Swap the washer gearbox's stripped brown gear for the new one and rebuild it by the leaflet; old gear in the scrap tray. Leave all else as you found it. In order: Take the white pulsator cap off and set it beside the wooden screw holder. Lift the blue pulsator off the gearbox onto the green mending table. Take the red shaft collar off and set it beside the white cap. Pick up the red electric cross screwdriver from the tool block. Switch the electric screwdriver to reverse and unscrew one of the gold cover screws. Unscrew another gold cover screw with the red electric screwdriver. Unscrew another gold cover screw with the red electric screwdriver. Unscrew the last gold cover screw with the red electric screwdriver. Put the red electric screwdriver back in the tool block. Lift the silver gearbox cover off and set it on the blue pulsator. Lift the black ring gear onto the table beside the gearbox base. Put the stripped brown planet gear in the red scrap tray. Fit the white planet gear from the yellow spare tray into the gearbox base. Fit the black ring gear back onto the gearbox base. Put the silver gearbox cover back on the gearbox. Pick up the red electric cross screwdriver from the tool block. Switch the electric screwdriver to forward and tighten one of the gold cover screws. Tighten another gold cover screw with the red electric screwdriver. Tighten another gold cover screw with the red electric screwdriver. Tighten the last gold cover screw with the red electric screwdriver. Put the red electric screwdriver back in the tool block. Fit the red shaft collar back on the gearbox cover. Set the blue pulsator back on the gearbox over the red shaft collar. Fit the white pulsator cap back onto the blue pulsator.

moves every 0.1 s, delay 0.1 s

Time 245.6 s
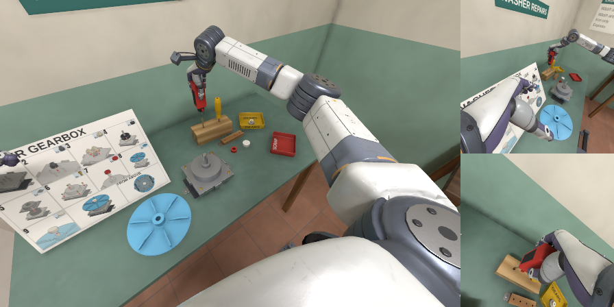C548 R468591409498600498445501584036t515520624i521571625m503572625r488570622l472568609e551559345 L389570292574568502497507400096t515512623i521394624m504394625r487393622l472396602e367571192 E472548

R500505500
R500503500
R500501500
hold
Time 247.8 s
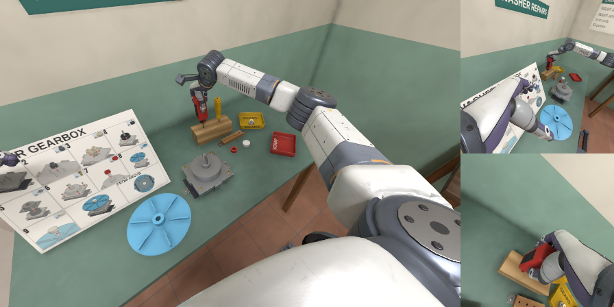C548 R468607409498600498445501584036t515520624i521571625m503572625r488569622l472568609e552567345 L389570292574568502497507400096t515512623i521394624m504394625r487393622l472396602e367571192 E472548

hold
hold
hold
R500499500t502522494i499488497m501494498r500497499
R500499500500501500500t501508499i500496499m500498499r500499500
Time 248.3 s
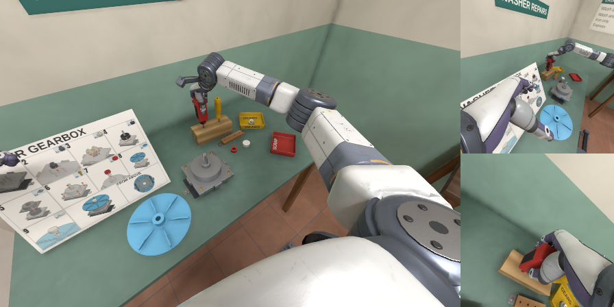C548 R468608409498600498445501584036t515520624i521571625m503572625r488569622l472568609e552568344 L389570292574568502497507400096t515512623i521394624m504394625r487393622l472396602e367571192 E472548

Rt500499500i500501500m500501500r500501500l500501500
R500499499500499500500t499497500i500503500m499503500r500504500l500504500
Rt499495500i500505500m500505500r500506500l500506500
Rt500484499i500516500m500517500r500519499l499520500
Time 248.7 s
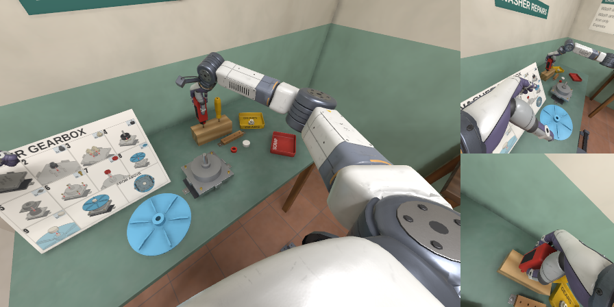C548 R468608409498600498446501584041t515518625i521573626m504574625r488571622l472569609e552568345 L389570292574568502497507400096t515512623i521394624m504394625r487393622l472396602e367571192 E472548

Rt500484500i500516500m500516500r500519500l499522499
R501499500t500489500m500512500l501516498
R501490500r500505500
R500478500e499487502
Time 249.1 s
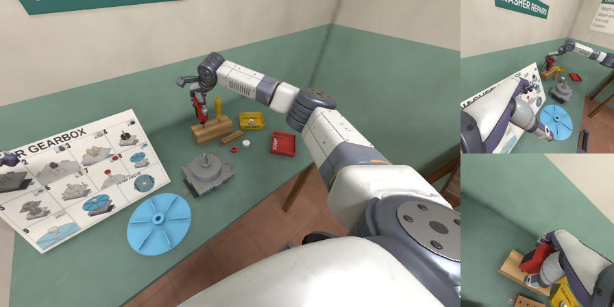C548 R468608409498600498445501583072t515503625i521590626m503590625r488591622l471591609e552568345 L389570292574568502497507400096t515512623i521394624m504394625r487393622l472396602e367571192 E472548

R500465500t500501500e497481503
R500459500e498478502
R500462500e496481502
R500471500
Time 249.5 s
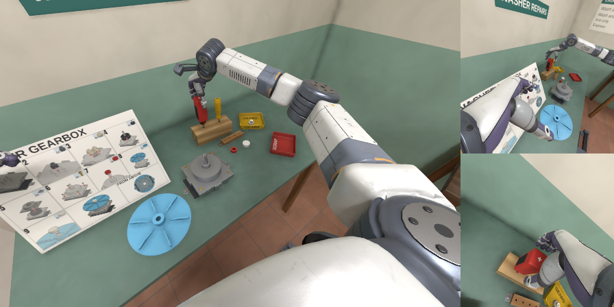C548 R468596409498600498445501584073t515503625i521591626m503591625r488591622l473592608e552562345 L389570292574568502497507400096t515512623i521394624m504394625r487393622l472396602e367571192 E472548

R500483500
hold
hold
hold
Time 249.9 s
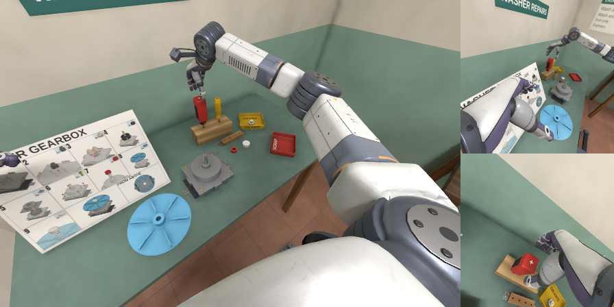C548 R468589409498600498445501583073t515503625i521591626m503591625r488591622l473592608e551558346 L389570292574568502497507400096t515512623i521394624m504394625r487393622l472396602e367571192 E472548

hold
hold
R500501501
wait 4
Rt500498500i500502500m501501500r500499500
Rt500494500i501507500m501505500r500484497l501493502
Rt500489499i502512499m502510500r501462482l504466499
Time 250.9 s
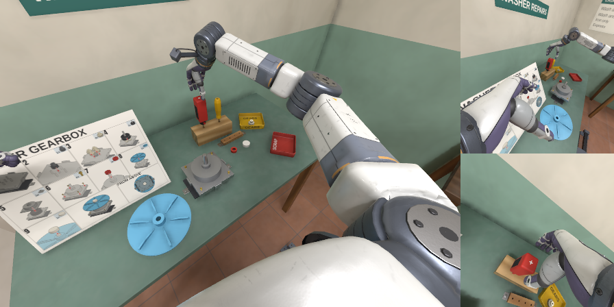C548 R468589409498600498445501583074t515503625i521591626m504591625r488591622l473592608e551558346 L389570292574568502497507400096t515512623i521394624m504394625r487393622l472396602e367571192 E472548

Rt500488499i502512499m502513500r502453458l507447478
Rt500491499i502508499m502511500r502467449l505456455
Rr501487464l502481457
Rr501498488l500499475
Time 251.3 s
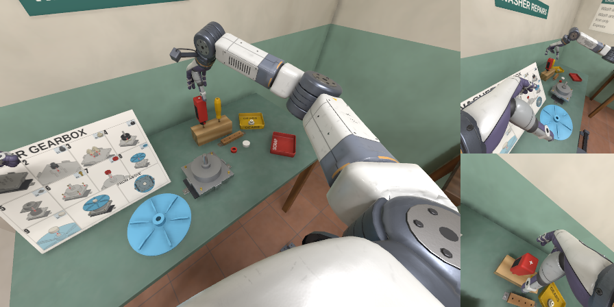C548 R468589409498600498445501584096t515489623i523605624m506604626r489542582l479539588e551558346 L389570292574568502497507400096t515512623i521394624m504394625r487393622l472396602e367571192 E472548

Rr500500498l499503492
Rr500500498l500501496
R500496500r500500498
R500491499r500500498
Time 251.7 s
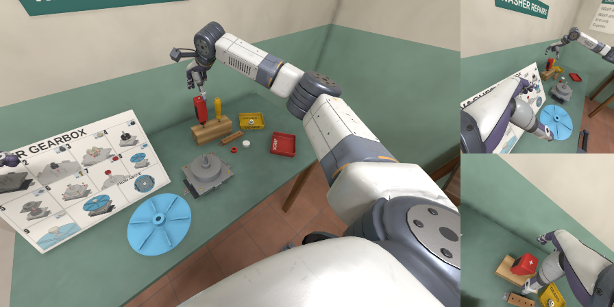C548 R468589409498600498445501583096t515488623i524606624m507607626r490540568l478539562e551558346 L389570292574568502497507400096t515512623i521394624m504394625r487393622l472396602e367571192 E472548

R501483492l501500499
R502480482t500510501i500495501m500494500
R506491468500499500500t500516501i500488501m500488500
R508507455500498500500t500515501i500488501l500500499
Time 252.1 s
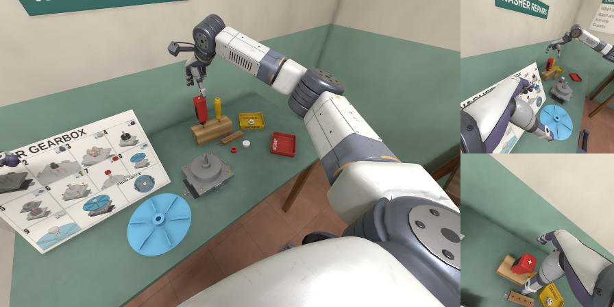C548 R469584406498600498445501584096t515490624i524604625m507606626r490540566l479539560e552556346 L389570292574568502497507400096t515512623i521394624m504394625r487393622l472396602e367571192 E472548

R509521449500497499500t500512500m500489500
R509525448t500513500i500492499m500488500
R508526448500498499500t500507500i500491500m500488500e527511494
R508525448500497500500t500506500i500490500m500488500e524508494
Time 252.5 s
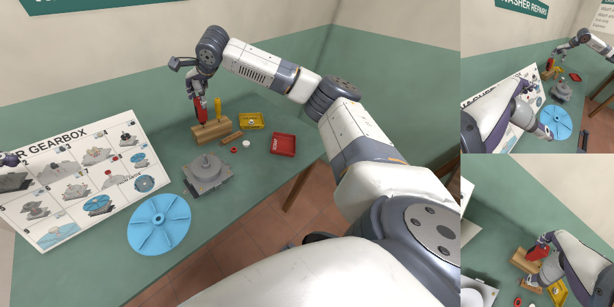C548 R472589388499600499443500582067t515508624i524591626m506590626r490540566l479539560e564561344 L389570292574568502497507400096t515512623i521394624m504394625r487393622l472396602e367571192 E472548

R508526447500497499500t500504500i500491500m500495500
R509526448500497499500t500503500i500496500m500495500
R508526449t500499500i500500499m500499500
R508527451500497500500t501506499i500497499m500494499r500500499l500500499
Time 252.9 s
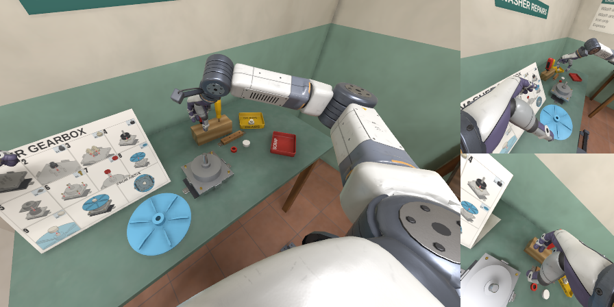C548 R475598368500600500440500580050t515515624i524579626m506580626r490540566l479539560e573564342 L389569292574568502497507400096t515512623i521394624m504394625r487393622l472396602e367571192 E472548

R507532458t500499500i500499500m500499500r500501500l501500500
R506537468t501508499i500495500m500496499r500500499l500500499
R503537482t500498500i500499500m500502500r500500501l500500501
R501532493e501512496
